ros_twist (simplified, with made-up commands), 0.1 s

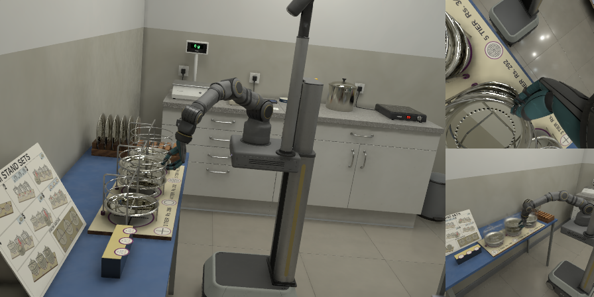R 452 453 949, 80 9 -60, -60 1 -80, 0, tips 12 34 104, 18 46 105, 4 46 105. Base. Camera 329 2054 1511, -5 -96 -29, -99 3 10

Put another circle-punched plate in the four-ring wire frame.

twist: {linear: {x: -0.005, y: -0.003, z: -0.009}, angular: {x: 0.00, y: 0.00, z: 0.00}}
gripper: {position: 0.000}
thumb: {thumb_x: 0.001, thumb_y: -0.060, thumb_z: 0.020}
index: {index_x: -0.001, index_y: 0.023, index_z: 0.002}
middle: {middle_x: 0.000, middle_y: 0.021, middle_z: 0.012}
cmd_vel: {linear: {x: 0.000, y: 0.000}, angular: {z: 0.00}}
